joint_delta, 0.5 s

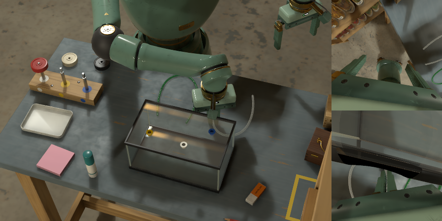R joints 110 25 -95 76 127 -106 101, 627 -146 14, -1 0 -100, -30 -95 0, 5. L joints 117 36 -83 97 144 -126 108, 547 163 124, 0 0 -100, 0 -100 0, 110. Torso joints 167. Camera 1459 -608 1245, -59 23 -78, 42 90 -6

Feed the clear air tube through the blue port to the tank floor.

R505499500498506495502495
